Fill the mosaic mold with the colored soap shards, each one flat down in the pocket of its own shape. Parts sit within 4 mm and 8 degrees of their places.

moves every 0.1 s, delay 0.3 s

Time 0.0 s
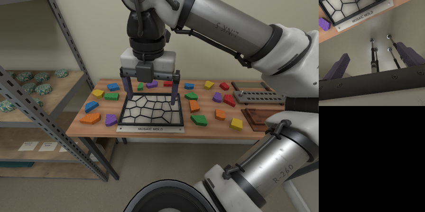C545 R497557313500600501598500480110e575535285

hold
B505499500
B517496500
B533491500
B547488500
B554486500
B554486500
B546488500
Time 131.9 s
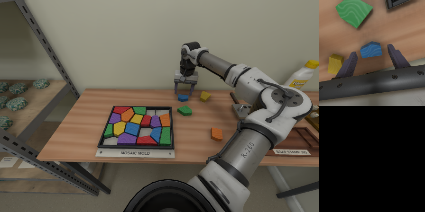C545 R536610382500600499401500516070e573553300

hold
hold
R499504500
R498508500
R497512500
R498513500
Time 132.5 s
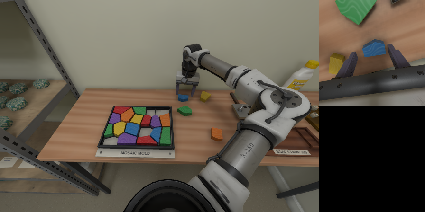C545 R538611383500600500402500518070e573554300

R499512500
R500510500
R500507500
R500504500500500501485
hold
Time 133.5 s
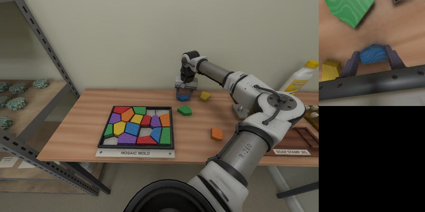C545 R537619383500600500402500518059e574557300

R492477494500491500500
R484472488500483500500
R474476481500472500500
R467484475499464500500
R464490472499460500500
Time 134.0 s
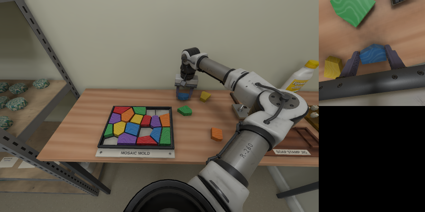C545 R536614382500600500401500513059e573555300

R463492472499460500500
R463494472500460500500
R462496472500460500500
R463497472499459500500
R463497473499459501500
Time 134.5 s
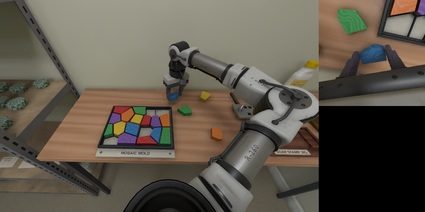C545 R520605370500600500411500454059e574551298

R463498473499460501500
R463498472499460500500
R464499472500460500500
R464499472500460500500e488509516
R464500472500460500500
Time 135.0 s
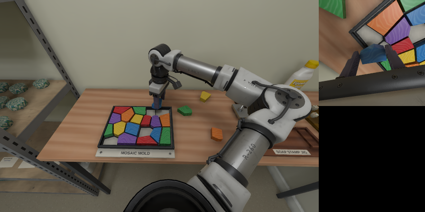C545 R501603357500600500463500407059e572553301

R463500472499459500500
R463500473499459501500
R463501473499460501500
R464502472500460500500
R464502472500460500500
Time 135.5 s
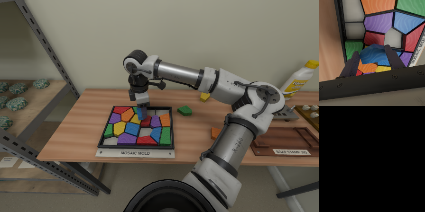C545 R483603342501600500533500406059e565556309

R464503472500460500500
R464504473499460500500
R466506475500462500500
R470507477500467501500
R479508483500476501500
